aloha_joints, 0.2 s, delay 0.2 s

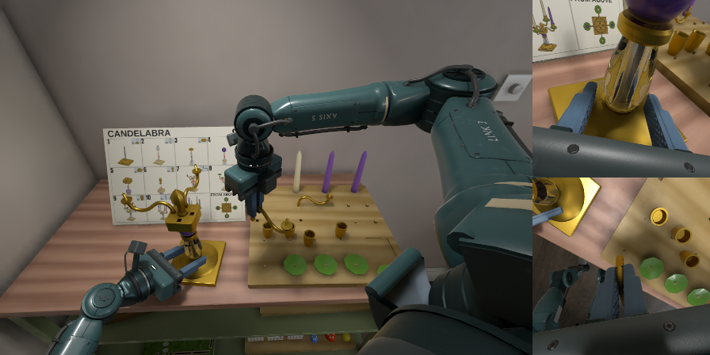R joints 105 58 -106 116 -85 82 45, 411 -241 203, 2 2 -100, 19 -98 -1, 7. L joints 27 8 -43 74 83 -39 115, 502 -107 44, 28 -90 -33, -96 -29 0, 54. Torso joints 484. Base. Head -35 37. Camera 99 -50 566, 65 -46 -61, -58 -81 0
[0.469, 0.138, -0.750, 1.296, 1.440, -0.689, 2.001, 0.50, 1.831, 1.015, -1.849, 2.022, -1.479, 1.438, 0.792, 0.07, 0.484, 0.000, 0.000, 0.000, -0.619, 0.651]

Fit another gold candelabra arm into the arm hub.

[0.470, 0.137, -0.754, 1.283, 1.435, -0.691, 2.001, 0.49, 1.874, 0.815, -1.818, 1.950, -1.397, 1.461, 1.221, 0.00, 0.485, 0.000, 0.000, 0.000, -0.619, 0.651]
